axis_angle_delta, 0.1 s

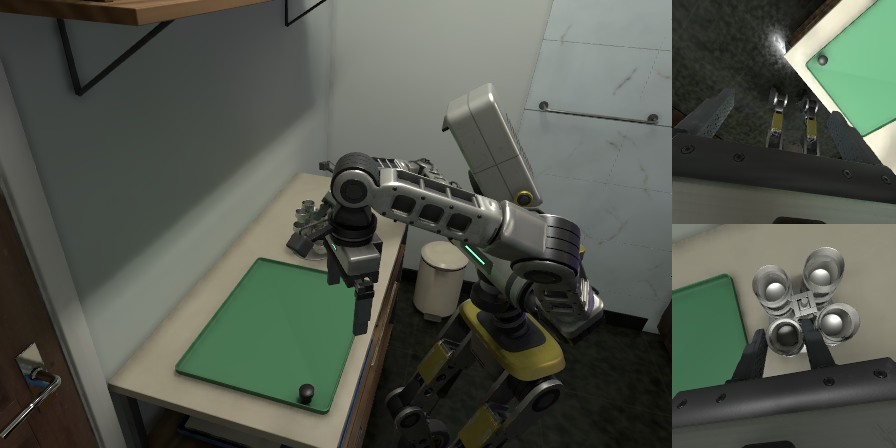R 318 -496 159, 41 -32 -86, -62 -79 0, 41. L 494 176 402, 0 0 -100, 0 -100 0, 110. Base. Camera 706 674 869, -30 -80 -52, -94 33 5

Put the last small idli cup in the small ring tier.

right position: 0.0 0.0 -0.1; gripper: 5.6
left position: 0.0 0.0 0.0
base: 0.0 0.0 0.0
